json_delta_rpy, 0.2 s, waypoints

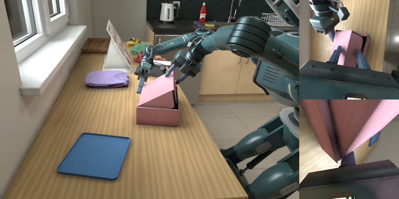R 633 -66 59, 16 71 -69, -19 71 68, 0. L 484 -46 139, 53 -31 -79, -84 -2 -55, 47. Base. Camera 521 907 488, 6 -90 -43, -100 -8 4

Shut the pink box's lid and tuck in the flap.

{"right": {"position": {"x": -0.6, "y": 0.0, "z": -1.2}, "rotation": {"roll": -0.1, "pitch": 0.1, "yaw": 0.1}}, "left": {"position": {"x": 8.9, "y": 1.0, "z": -10.0}, "rotation": {"roll": -0.1, "pitch": -0.4, "yaw": 0.1}, "grip": 0.42}}
